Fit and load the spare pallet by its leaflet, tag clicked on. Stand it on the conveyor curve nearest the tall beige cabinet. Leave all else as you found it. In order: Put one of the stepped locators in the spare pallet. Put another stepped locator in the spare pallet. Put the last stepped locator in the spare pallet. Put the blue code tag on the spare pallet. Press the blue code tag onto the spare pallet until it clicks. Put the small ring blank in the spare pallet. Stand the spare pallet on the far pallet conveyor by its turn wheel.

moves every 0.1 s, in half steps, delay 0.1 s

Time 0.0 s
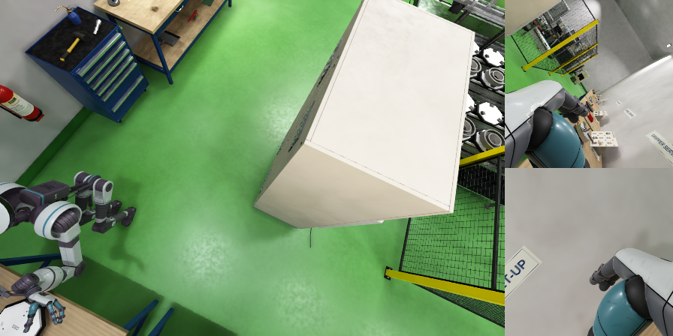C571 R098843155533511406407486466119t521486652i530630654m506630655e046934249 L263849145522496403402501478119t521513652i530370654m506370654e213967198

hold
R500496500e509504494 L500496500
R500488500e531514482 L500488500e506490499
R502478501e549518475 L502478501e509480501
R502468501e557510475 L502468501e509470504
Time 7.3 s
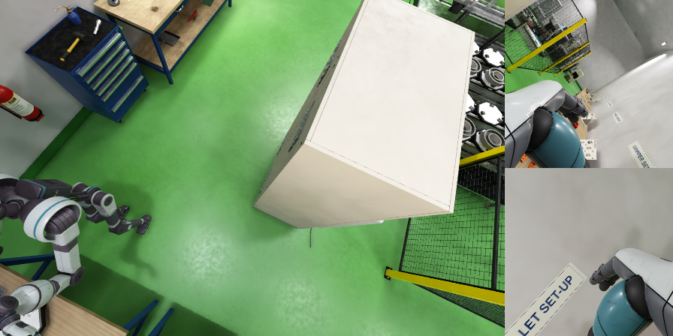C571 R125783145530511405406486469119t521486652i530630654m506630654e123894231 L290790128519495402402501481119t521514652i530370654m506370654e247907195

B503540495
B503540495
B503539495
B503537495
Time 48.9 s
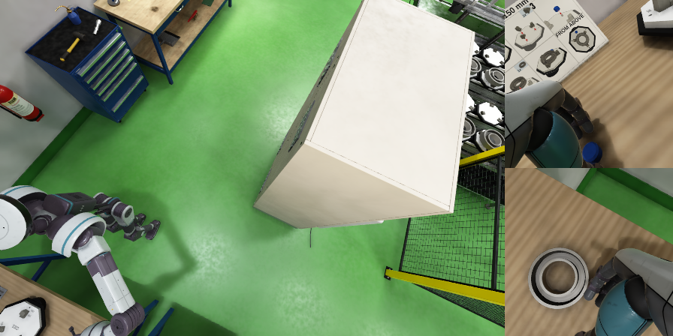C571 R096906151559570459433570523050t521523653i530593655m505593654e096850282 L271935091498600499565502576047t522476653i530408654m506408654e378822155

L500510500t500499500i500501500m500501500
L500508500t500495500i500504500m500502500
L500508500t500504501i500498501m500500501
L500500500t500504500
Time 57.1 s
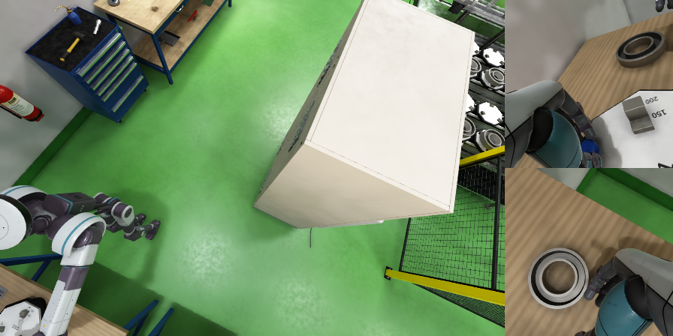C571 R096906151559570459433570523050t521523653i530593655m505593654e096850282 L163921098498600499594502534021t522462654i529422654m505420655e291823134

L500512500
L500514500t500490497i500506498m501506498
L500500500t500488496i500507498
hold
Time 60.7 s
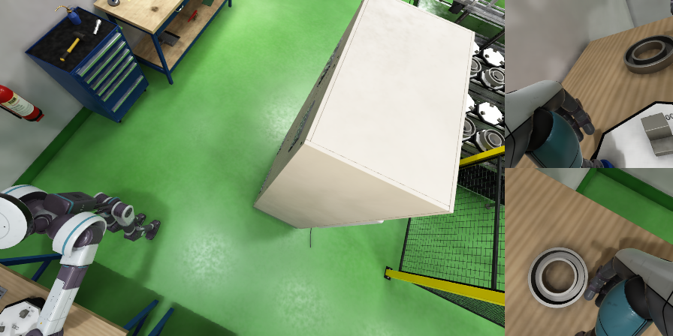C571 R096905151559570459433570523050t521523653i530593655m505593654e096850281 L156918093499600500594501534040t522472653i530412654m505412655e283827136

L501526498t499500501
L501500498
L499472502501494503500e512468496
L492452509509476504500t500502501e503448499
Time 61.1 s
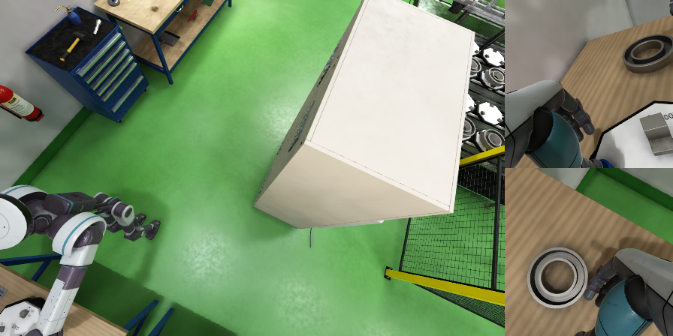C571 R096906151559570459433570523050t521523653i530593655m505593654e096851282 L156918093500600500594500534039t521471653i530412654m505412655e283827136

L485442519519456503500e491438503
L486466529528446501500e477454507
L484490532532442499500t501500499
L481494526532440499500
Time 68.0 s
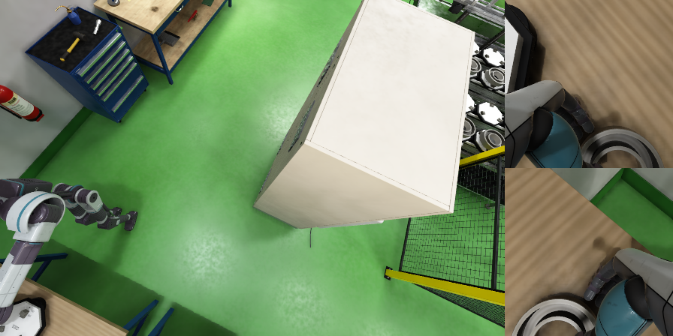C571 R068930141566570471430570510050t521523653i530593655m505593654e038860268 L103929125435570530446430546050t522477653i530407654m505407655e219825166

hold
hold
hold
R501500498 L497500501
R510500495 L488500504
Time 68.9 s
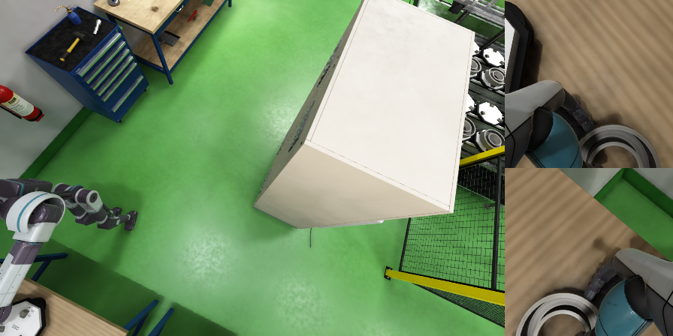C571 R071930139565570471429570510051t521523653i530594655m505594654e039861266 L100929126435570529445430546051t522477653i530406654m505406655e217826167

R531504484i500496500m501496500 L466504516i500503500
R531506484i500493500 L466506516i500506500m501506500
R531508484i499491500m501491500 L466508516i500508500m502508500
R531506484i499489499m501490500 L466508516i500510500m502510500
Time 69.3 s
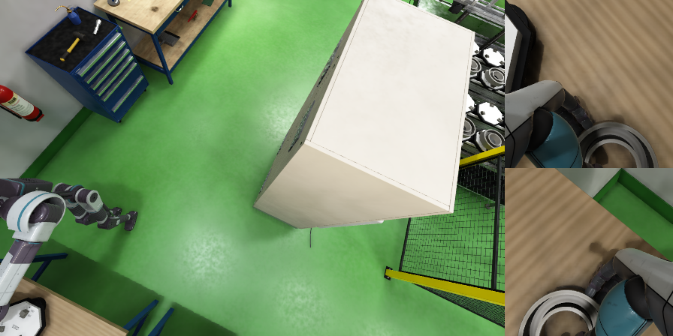C571 R072929139563572471427568512057t521523653i530600655m505600654e040861264 L099928126437572528443432546057t522478653i530401654m504400654e214825167

R531504484i500487499m502488500 L466504516i500512500m503512500
R530498483i500486499m502486499 L466498516i500513500m503513500
R530490483i500484499m502484499 L466490516i500515500m503515499
R531478484i500482498m502482498 L468480517i500517499m502518498
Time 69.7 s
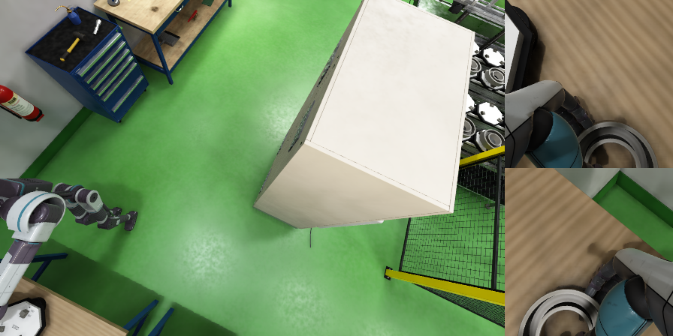C571 R073928139562574472426567513058t521523653i530601655m505601655e040861263 L098928126438573527442433546059t522478653i530399655m505398656e213825168

R530466486i500480498m502480497 L468468520i500520498m502521496
R532454487i500477497m502477496 L472458522i500523497m502524495
R533454490i500475497m502475495 L472456525i500525496m502526494
R534470491i500473496m502473494 L472470525i499526496m502527493
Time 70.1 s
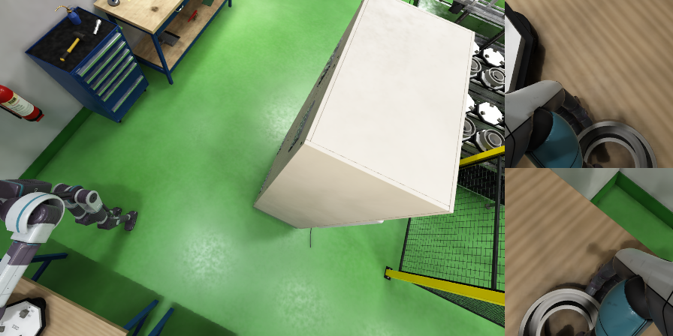C571 R072924138562573472427567513060t521523653i530603655m505603657e039860263 L097923125438574527442433546061t522478653i530398656m506396657e214822167

Ri500472496m502472493 Li499526496m501528493
Ri499472495m502471492 Li499526495m501528492
Ri499472495m501471491 Li499526495m501529491
R537494486i499472494m501471491 Li499526495m501529491
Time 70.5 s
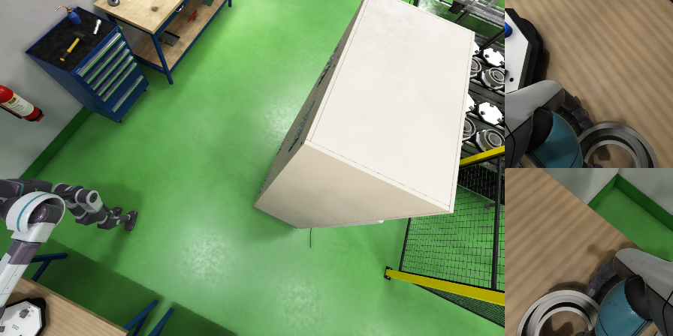C571 R072921138561574472426566514056t521523653i530598655m506600656e039858264 L098920125438574527441434547056t522478653i530402655m506400656e215820167

Ri500472494m502471490 Li499525496m501529492
Ri500472494 Li499525496m502529492
Rm502472491
Li500524495m502528491
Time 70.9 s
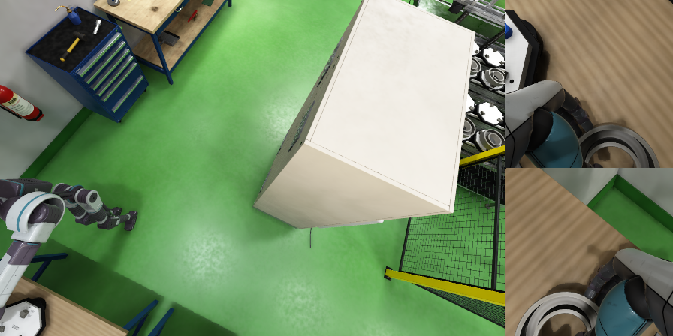C571 R072920138561574472426566514052t521523653i530594654m506595654e039858264 L099920125438574527441434547052t522478653i529406654m505405654e215820167

Ri499474495
R551488483m502473491 L469488530m502528491
R571464482 L489464528
R597438479 L513440525e548466488
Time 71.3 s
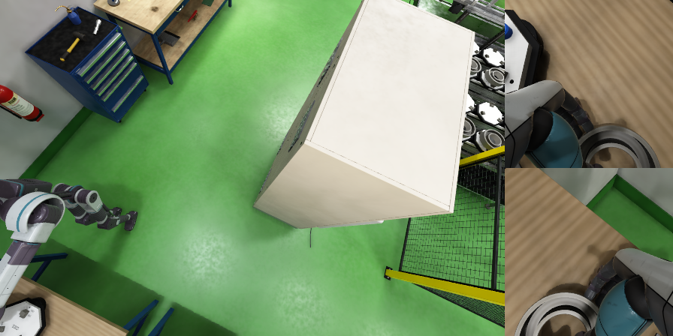C571 R071920138561574472426566514050t521523653i530593654m505594654e039858264 L099920125438574527441434547051t522477653i530407654m505406654e216819167

R618422476 L535422520m502528491e568452487
R632422475 L549424520i499523496e581456488
R643434473m502473492 L557432518e592466490
R649450472 L564450515m502529491e597476493
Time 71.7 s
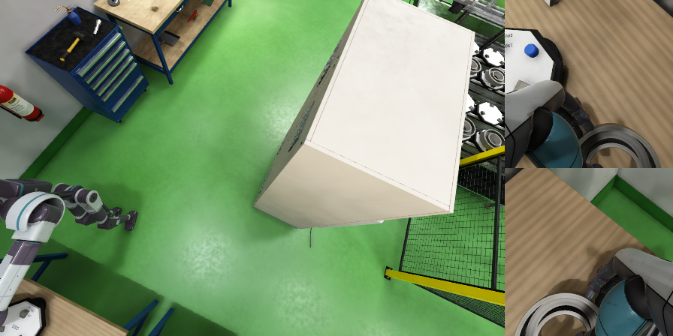C571 R085908137561574471426566514050t521523653i530593654m506594654e040856259 L112907123438574526441434547050t522477653i530408654m506406654e230808164

R654472471 L570472514e598490496
R659484471m501472491 L574486514m501529491e598500499
R663492472 L575492513i499522496e598504503
R664496474 L577498514e597510505
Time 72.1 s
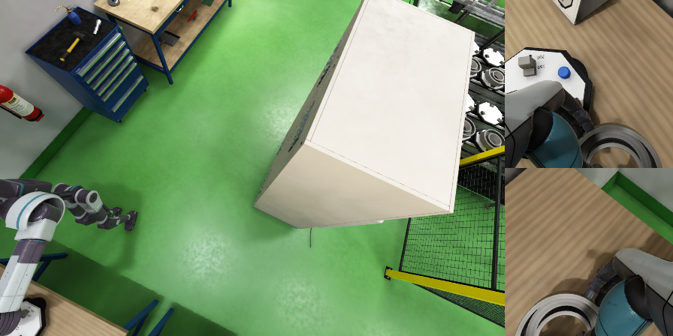C571 R106901134560574471426566514050t521523653i530593654m506594654e046857248 L134901121438574526441434546051t522477653i530407655m506406655e251802164

R662494473 L575498513i499522495e594512508
R661496475i500475495 L575498513m502530490e594514513
R660496472m502471491 L573496511e591514518
R661496475 L575498513e589514521
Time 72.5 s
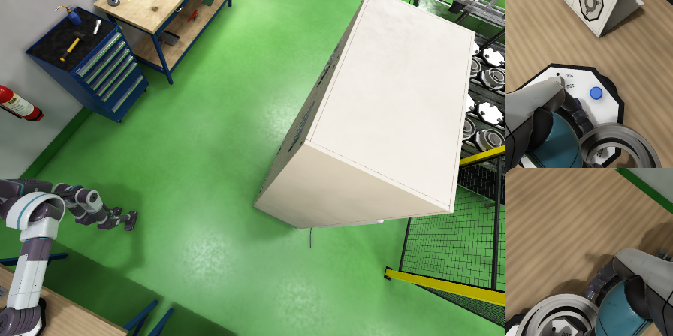C571 R127902131560575472426565514050t521523653i530593654m505594654e056861235 L155902118438574526441434546051t522477653i529407655m505406655e272801166

R663496476 L575500513e589520524
R656498479i499476495 L566500512e582522524
R637494479 L547498511e564518522
R609494482m502470491 L522496514m501531489e542514515
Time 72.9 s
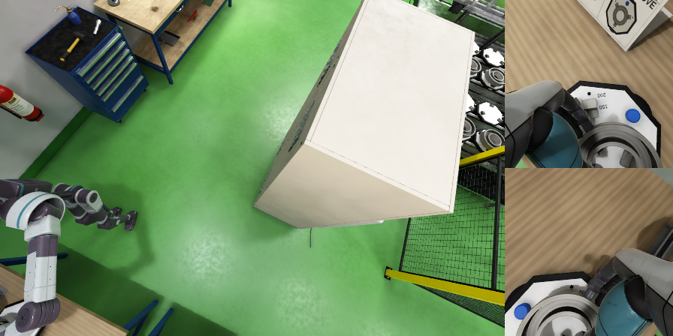C571 R151903128560575472425565514050t521523653i530593655m506595654e069864223 L179902116438574527441434546051t522477653i529407655m506406655e291801172

R575492486 L487496520
Rm501469490
Rm501469490
R541490491 Li501522496m503531489
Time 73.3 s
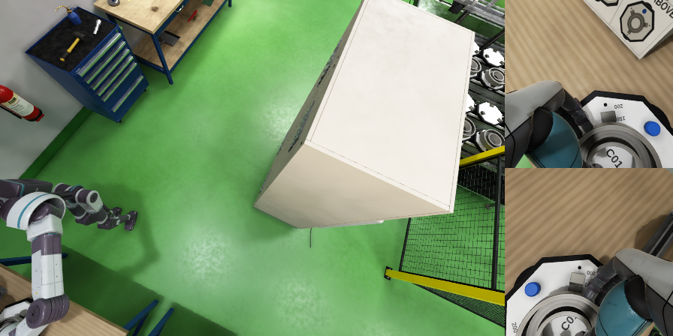C571 R162903126560575472425565514051t521523653i530593655m506595655e074865219 L191903114438574527441434546051t522477653i529407654m505406655e297802174

hold
hold
Rm501468489
L456496524
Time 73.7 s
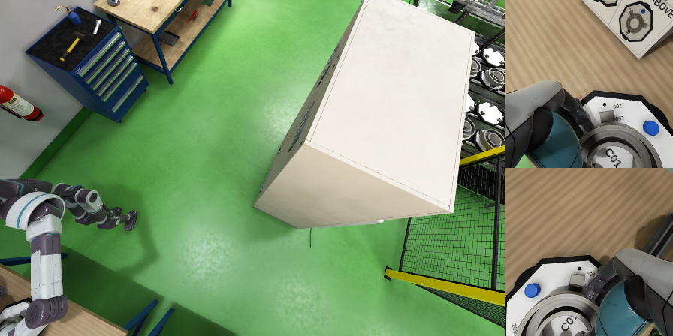C571 R162903126560575472425565514051t521523653i530593655m506595655e074865219 L190902114439574527441434546051t522477653i530407655m507406655e297802174

Lm501532488
Rm502468489
R541494491495496485500i500476494m502467488 L452500524507504512500
R534498491501496484500 L445504522512504510500
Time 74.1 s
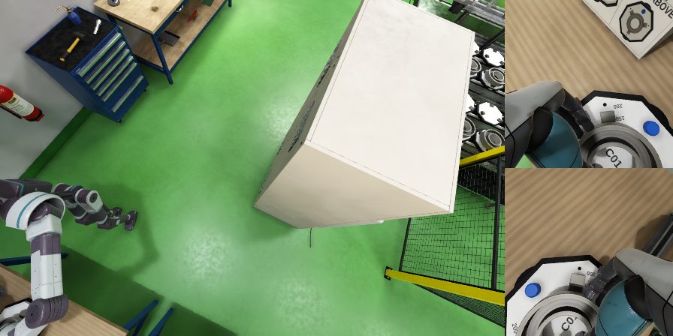C571 R162903126560575472425565514051t521523653i529593655m505594655e074865219 L190902114439574527440434546051t522477653i530407655m507406655e297802174

R531506489504496483500 L443512523514506511500
R531512489502496482500 L443518523513506513500
R537518490m503468489 L449522524510504514500
R541516491 L453520525
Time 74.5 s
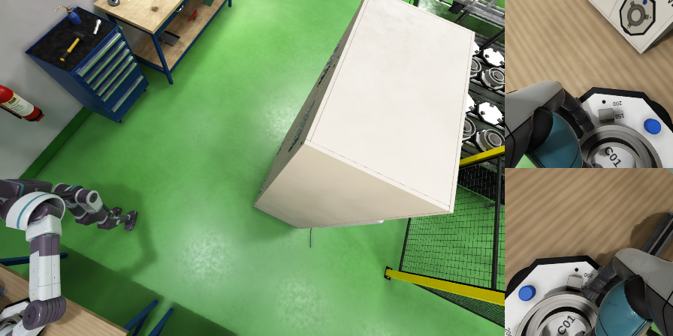C571 R160906127562575476427566518049t521523653i529592654m505593654e074865219 L189905114440574531439433542050t522477653i531408655m507406654e293804172

R546514491e513514499 L455516526m500532488
R546510491i499478495 L453512525504504512500
R544506490 L453510525i499521495
R544504490i499479496 L453510525i499521496
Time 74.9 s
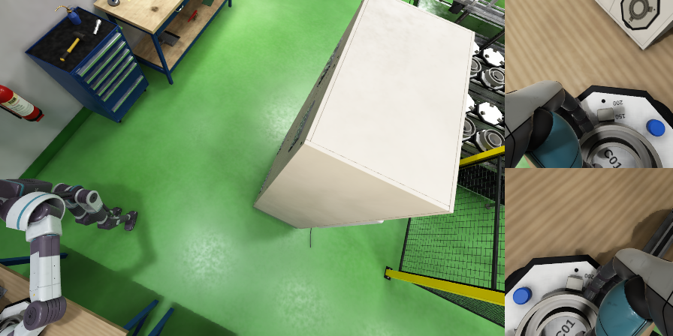C571 R160910127562575477427566518049t521523653i531591654m507594654e074866220 L188909114440573531439432542050t522477653i530407655m506407654e292806171

R544500490i498479496m500468489 L453508525
Li500520496m503531489
Ri498480496 Lm503530490
hold
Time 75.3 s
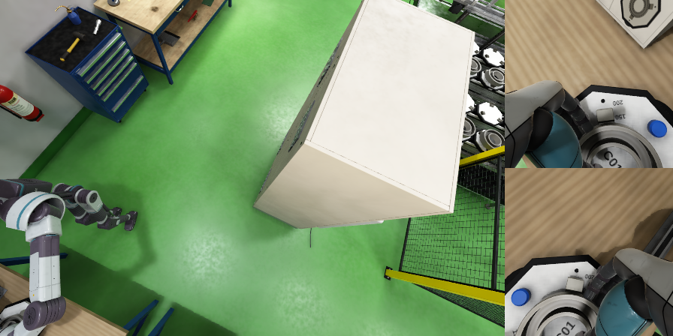C571 R159912127562575477427566518049t521523653i530592654m506593654e074867220 L188911114440574531439433542049t522477653i529408654m504408653e291807171

R545496489i499480496 L454498523i500518497m502529491
R528496497t500497500i499484497m502472491 L468498517t500504500i500514497m502525492
R503494509t500493500i499489498m502477493 L490498508t500508501i500509499m503521494e514514504
R478474516491494487500t500491500i499494499m502481494 L508490498t500508500i500506499m503517494e525510509
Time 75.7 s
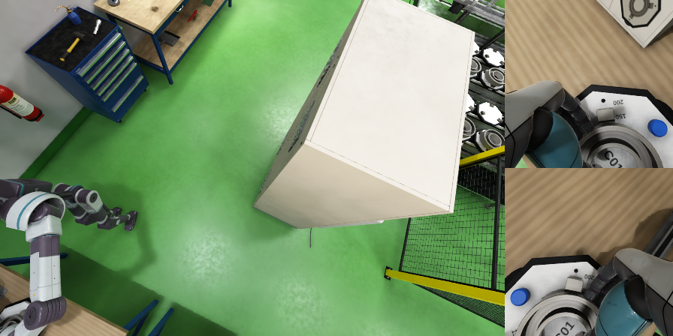C571 R159912127563574477428567518048t521521653i529590654m506591654e074867221 L188911114440573532440432542049t522479653i530410654m506410653e291807171

R457440520490490489500i500499499m501485494 L525474490i500501500m502513495e532504513
R450442511484478492500i500508501m500501500 L537462490499502509500i500494501e540494519
R457472489474464493500i501515502m499522506 L541456495493502507500t500501500i500486501m499488504
R472500470468452494500i501514501m498526506 L535466508482504505500i500487501m498480506
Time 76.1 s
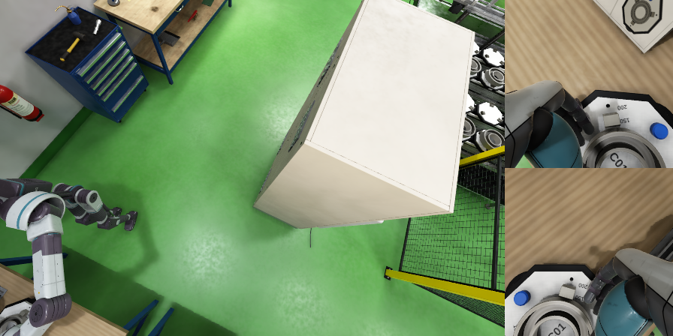C571 R151903130569569478430571503050t521514653i529590654m508578649e065865228 L194906113437570533444429543049t521486653i530410654m508424648e297807173

R474508462466448495500i501510500m498520503 L529486521473504504500i500490500m498480505
R477504462463448495500 L525498535468506506500m499485502
R478504464463448495500 L522502540467506507500
R478502464463448495500e483508522 L521502542467506507500e561496539
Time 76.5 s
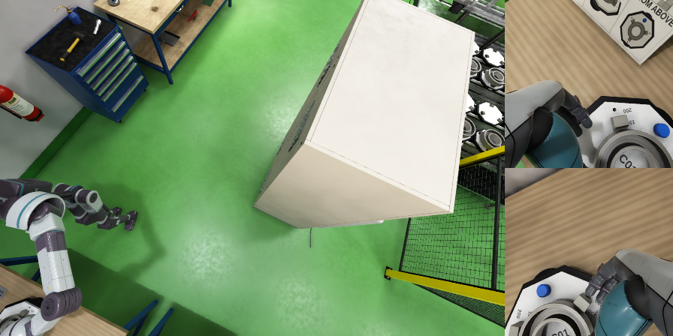C571 R147904123578562490439570462068t521513653i530602654m505602654e060866234 L200904117435573522448437558067t521486653i530398654m506400654e309804180

R478506464463448495500e488508519 L519504541467508507500e561512539
R476506463463450495500 L519508541467508507500e569538544
R479504463463450495500 L521506537464506508500e567548548
R480504461464450493500 L523508538465506506500
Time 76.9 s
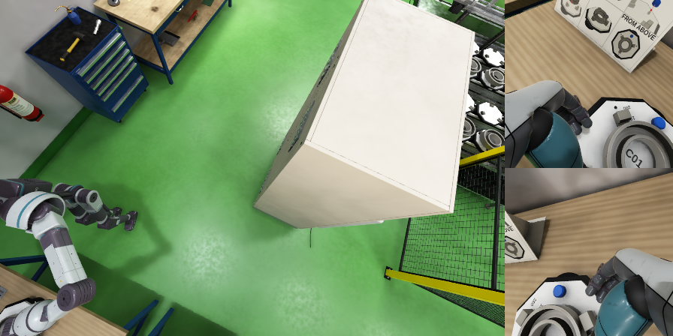C571 R143905117580559505463557427069t521513653i530602654m505602654e058868237 L204905125433574507454451574068t521486653i530398654m506398654e321807188

R482502462464448493500 L523506538466506509500
R480508464463448495500 L522510540467506507500
R482508462463448495500 L523512538467506507500
R482504462464450496500 L521512537466508509500
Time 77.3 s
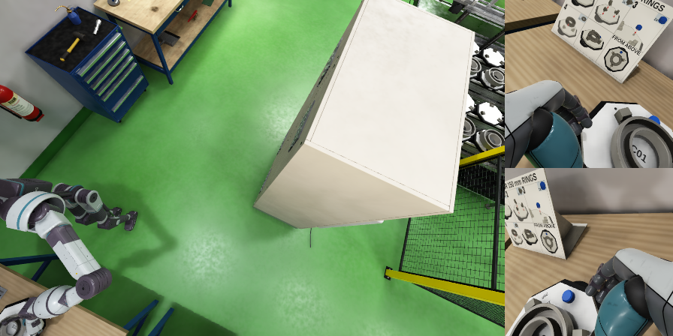C571 R139906110578560520497536407069t521513653i530602654m505602654e063872234 L208906132430571493460469586068t521486653i530398654m506398654e333816198

R482508465466450495500 L522520536466506509500e545568555
R488522471470458495500 L520534532472504506500e533566545
R492546478478470498500 L515550521481502504500e517554525
R496548488488482500500 L506544509489502502500
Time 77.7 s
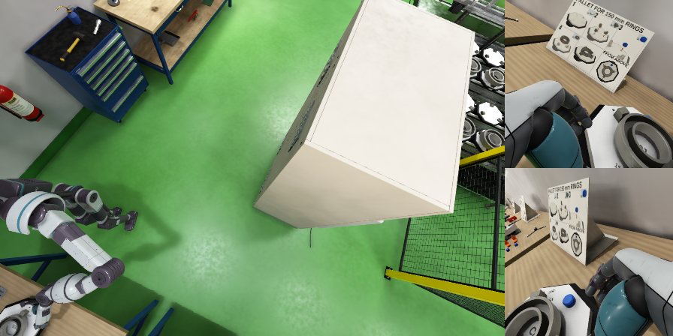C571 R135910104572563531529514405069t521513653i530602654m505602654e074875225 L212911139426565482465486593068t521486653i530398654m506398654e342828208

R496528495 L502526501
L499504497499500502500
R499498502
hold
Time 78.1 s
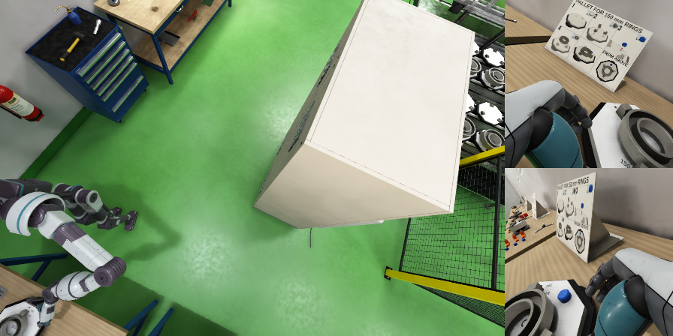C571 R135914102570563533534511406069t521513653i530602654m505602654e079876221 L212915139425564480466489593068t521486653i530398654m506398654e342833209

hold
hold
L499498497
R500500500
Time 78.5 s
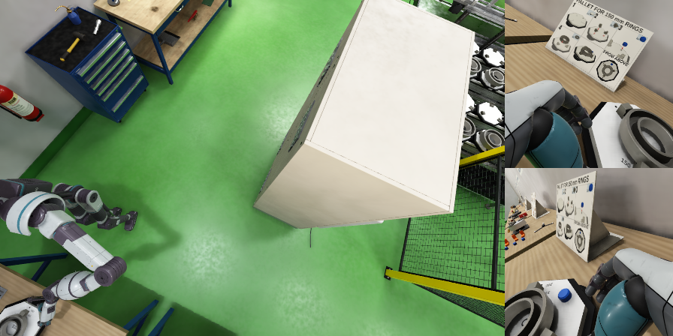C571 R135915103570564533534511406069t521513653i530602654m505602654e079876221 L212915139425564480466489593068t521486653i530398654m506398654e342833209

hold
hold
hold
hold
Le503514509
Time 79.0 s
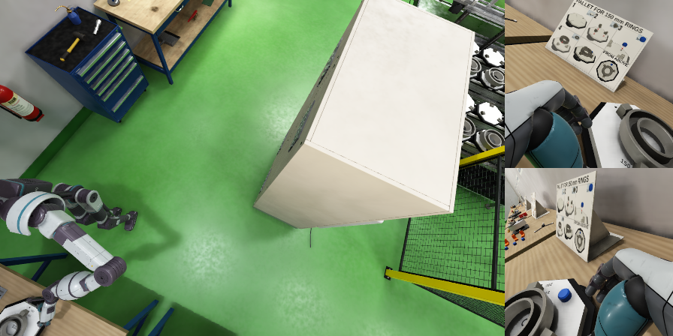C571 R135915103570564533533511406069t521513653i530602654m505602654e079876221 L212915139425564480466489593068t521486653i530398654m506398654e342833209

Le508526517
Le509532520
Le508532517
Le508530517
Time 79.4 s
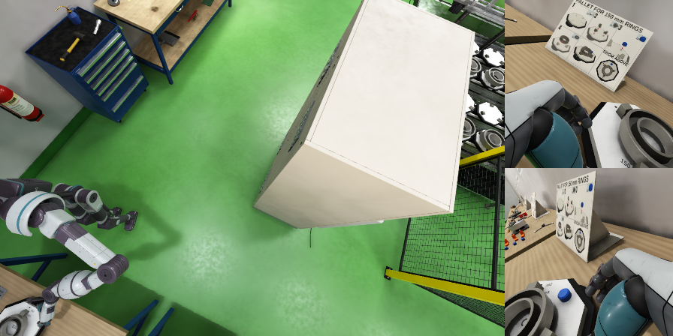C571 R135915103570564533533511406069t521513653i530602654m505602654e080876221 L212915139426564480466489593068t521486653i530398654m506398654e343837212

Le507530519
L501498498e507530519
Le505530518
Le505532518
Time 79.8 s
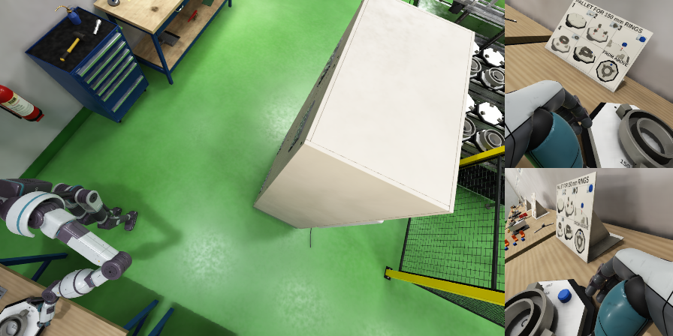C571 R135915103570564532533511406069t521513653i530602654m505602654e079876221 L212915139425564480466489593068t521486653i530398654m506398654e345843215

Le504530519
Le503530518
Le503530518
Le503532518
